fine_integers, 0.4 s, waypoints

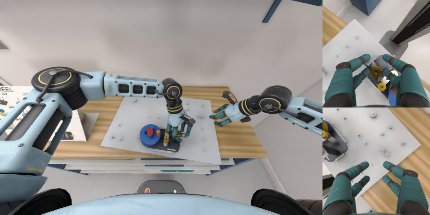R 417 -271 145, 31 30 -90, 68 -73 -1, 30, tips 19 -23 131, 19 23 131, -19 23 131, -19 -23 131. L 334 -90 129, -35 -25 -90, -59 81 0, 25, tips 18 21 132, 19 -20 131, -19 -22 131, -19 22 131. Base. Head 0 52. Camera 129 -2 582, 62 0 -78, 0 -100 0
41676,-27061,14483,-27084,-10638,-6123,2967,1867,-2313,13139,1857,2275,13127,-1857,2347,13087,-1857,-2314,13098,33378,-8979,12860,8467,-25760,1885,2547,1848,2132,13164,1857,-2035,13139,-1857,-2211,13090,-1857,2214,13110,0,0,0,14,8989

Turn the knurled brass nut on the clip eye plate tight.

41698,-27052,14473,-27087,-10642,-6120,3028,1867,-2352,13152,1857,2307,13134,-1857,2356,13082,-1857,-2292,13110,33431,-8981,13595,8697,-25687,1916,3269,1848,2424,13154,1857,-2454,13138,-1857,-2453,13080,-1857,2466,13104,-4,-5,-4,9,8989
